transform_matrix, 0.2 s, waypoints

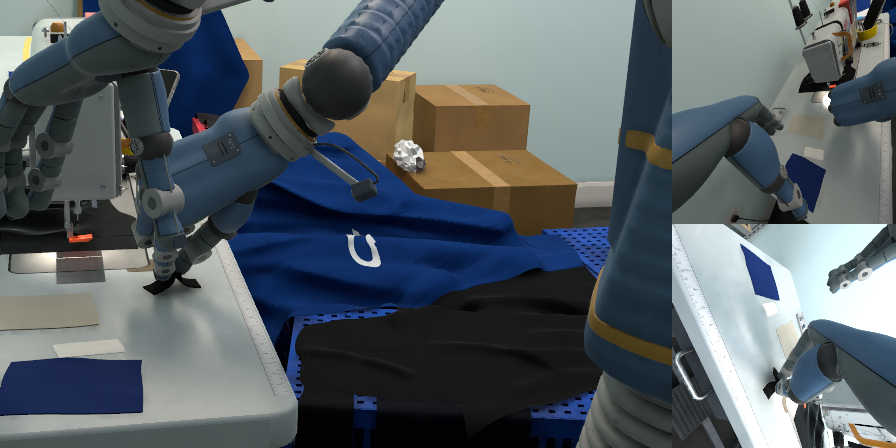R 624 364 797, 53 -23 -82, 42 91 2, 0, tips 25 59 198, 30 84 201, 11 72 101, -19 69 90. L 526 596 945, 0 0 -100, -100 0 0, 154, tips 26 17 196, 37 -167 198, 7 -168 200, -22 -169 194. Camera -218 1387 1297, 48 -82 -32, -85 -52 4
right matrix: -0.740 0.420 0.526 0.624 0.354 0.907 -0.227 0.364 -0.573 0.018 -0.820 0.797; gripper: 0.000; thumb: 0.025 0.059 0.198; index: 0.030 0.084 0.201; middle: 0.011 0.072 0.101; ring: -0.019 0.069 0.090
left matrix: 0.001 -1.000 -0.002 0.526 -1.000 -0.001 -0.002 0.596 0.002 0.002 -1.000 0.945; gripper: 0.154; thumb: 0.026 0.017 0.196; index: 0.037 -0.167 0.198; middle: 0.007 -0.168 0.200; ring: -0.022 -0.169 0.194

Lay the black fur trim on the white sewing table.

right matrix: -0.740 0.421 0.524 0.624 0.354 0.907 -0.229 0.364 -0.572 0.016 -0.820 0.793; gripper: 0.001; thumb: 0.028 0.074 0.194; index: 0.033 0.068 0.195
left matrix: 0.002 -1.000 -0.002 0.527 -1.000 -0.002 -0.002 0.596 0.002 0.002 -1.000 0.945
